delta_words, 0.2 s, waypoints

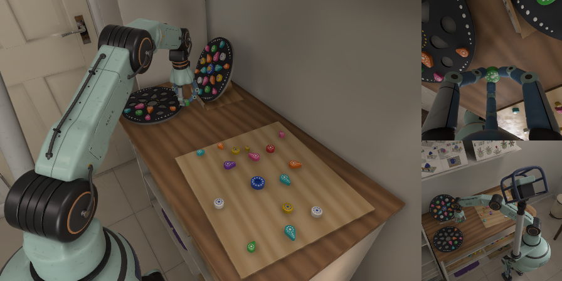R -134 637 977, 0 100 0, 77 0 -64, 23, tips 0 -19 146, 18 11 146, -17 8 146. Base. Camera 721, -3 66 75, 100 5 0

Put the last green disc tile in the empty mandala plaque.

R left 25 away 21 tipaway 0 close 14t500519490i476486485m525490485 B501499500
